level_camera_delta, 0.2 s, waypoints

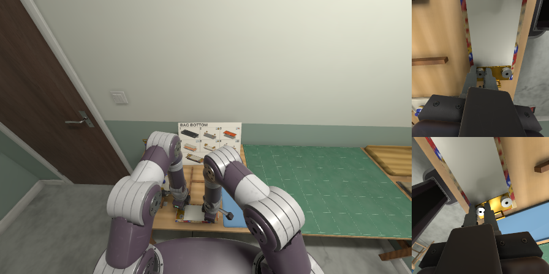R 28 837 275, 0 100 -1, 28 0 96, 18. L -124 836 333, 0 100 0, -28 0 -96, 18. Base. Camera 880, 0 69 72, 100 0 0

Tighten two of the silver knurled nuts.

R500500499500479501510 L500501500500479500510 B501500501
